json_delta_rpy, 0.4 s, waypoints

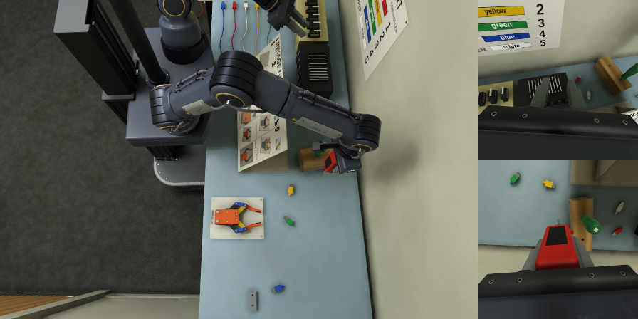R 542 -362 1060, 1 0 -100, -10 99 0, 42. L 473 62 1125, 76 -25 -61, -31 -95 0, 28. Base. Camera 257 -612 1917, 0 30 -96, 100 -3 -1

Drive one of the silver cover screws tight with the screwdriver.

{"right": {"position": {"x": -124.9, "y": -78.8, "z": -10.9}, "rotation": {"roll": -0.3, "pitch": 0.3, "yaw": -2.8}, "grip": 0.29}, "left": {"position": {"x": -0.2, "y": -0.2, "z": 0.1}}, "base": {"forward": 0.1, "left": 0.2, "turn_left": 0.0}}
